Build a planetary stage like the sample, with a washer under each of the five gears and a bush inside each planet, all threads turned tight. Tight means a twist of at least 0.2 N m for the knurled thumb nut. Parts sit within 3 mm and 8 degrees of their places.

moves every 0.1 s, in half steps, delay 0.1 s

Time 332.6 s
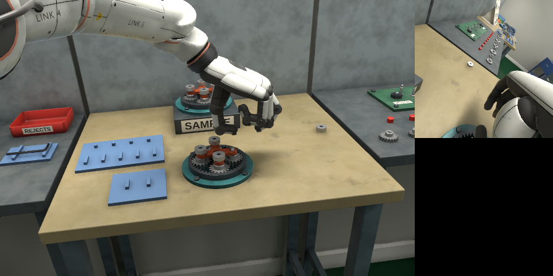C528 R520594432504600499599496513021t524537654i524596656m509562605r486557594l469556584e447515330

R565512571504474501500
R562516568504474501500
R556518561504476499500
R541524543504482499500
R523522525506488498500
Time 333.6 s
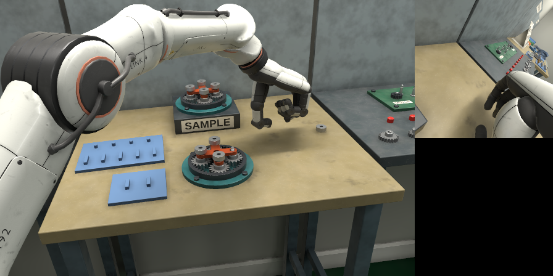C528 R539601453503600502591497540021t524537654i524596656m509562605r486557594l469556584e460531342

B501487500
B503472500
B505458500
B505449501
B505450501
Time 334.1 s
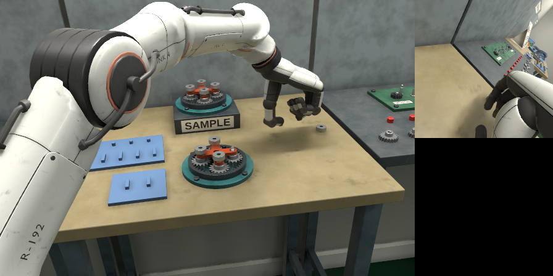C528 R549601454503600502591496540021t524537654i524596656m509562605r486557594l469556584e470531344

B504457500
B503470500
B501487500
hold
hold
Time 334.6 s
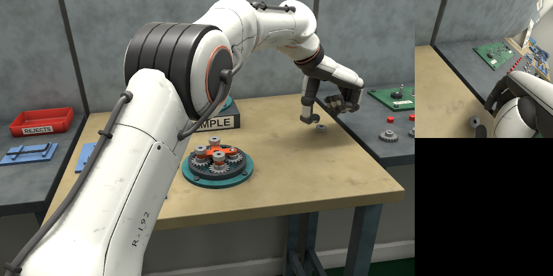C528 R569601457502600502591497541021t524537654i524596656m509562605r486557594l469556584e490531346

hold
hold
hold
hold
hold
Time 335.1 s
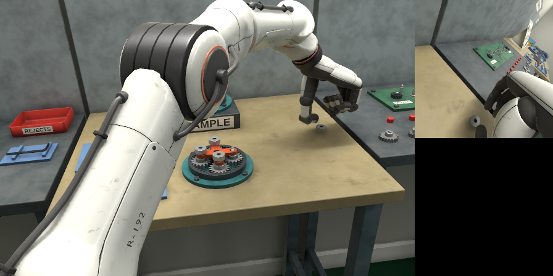C528 R568601456503600502591497540021t524537654i524596656m509562605r486557594l469556584e490531346

R498500499
R498504499
R498508501
R498508501
R498508501
R498508501
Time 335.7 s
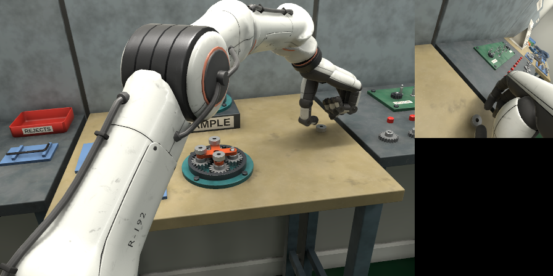C528 R568603457503600502591497540021t524537654i524596656m509562605r486557594l469556584e490531346

R498510501
R498510501
R498508501
R498506499
R499508498
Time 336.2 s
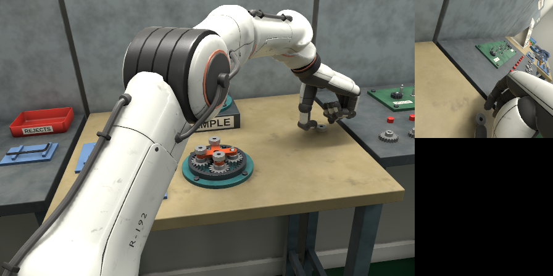C528 R568606457503600502591497540021t524537654i524596656m509562605r486557594l469556584e490532347

R499508498
R499510498
R498508499
R498506499
hold
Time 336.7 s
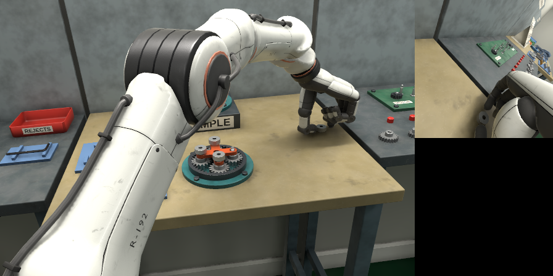C528 R568609457503600502591497540021t524537654i524596656m509562605r486557594l469556584e490533347

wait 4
R499496496
hold
hold
hold
Rt500505500i500495500
R498498499
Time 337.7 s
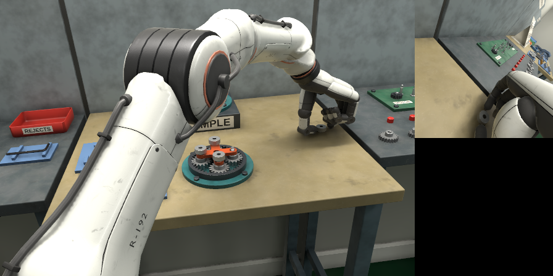C528 R568610457503600502591497540020t524537654i524596656m509562605r486557594l469556584e490532347

hold
Ri500495500
Rt500501500i500495500
Rt500501500i500495500
Rt500503500i501495500
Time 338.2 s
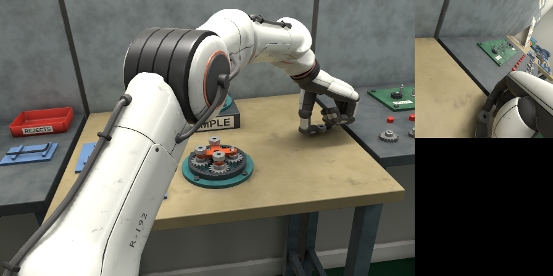C528 R568610457503600502591497540012t524543654i525590657m509562605r486557594l469556584e490532347

Rt500503500i501495500
Rt500499500i500499499
Rt501505498i501495497m500500498r500500498l501500499
Rt502511495i502490494m500500495r500500496l501501496
Rt502515494i502486493r500500496
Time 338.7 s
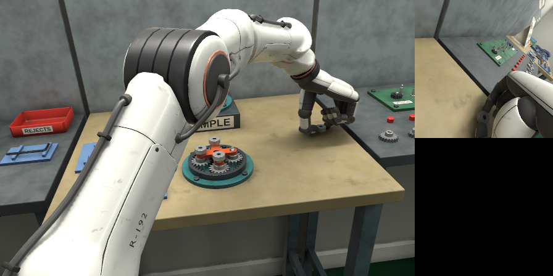C528 R568610457503600502591497540010t524543655i525587657m509562605r486557593l470556584e490532347

R495486495500496500500m500500495r500500496l501501496
R485470490500488500500t501514495i502486494m500500496r500500496l501501497
R469460479500478500500m500500496r500501496l501501497
R454468469500470500500m500500496r500501496l500501497
R444474463502466499500m500500496r500501496l500501497
